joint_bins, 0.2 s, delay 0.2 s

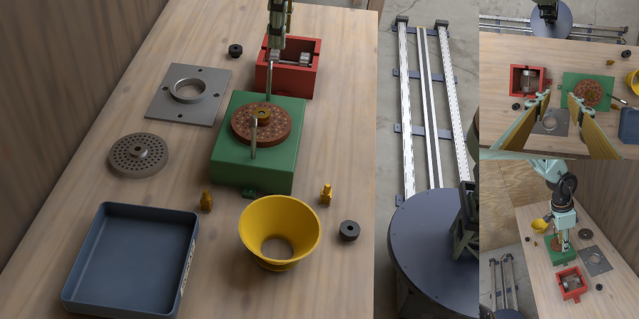R joints -15 26 121 -1 33 19, 629 154 1042, 0 -1 -100, 5 100 -1, 48. Torso joints 164. Camera 543 1009 1555, 13 -69 -72, -98 -19 1

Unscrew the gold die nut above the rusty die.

120 131 124 130 128 190 69 128
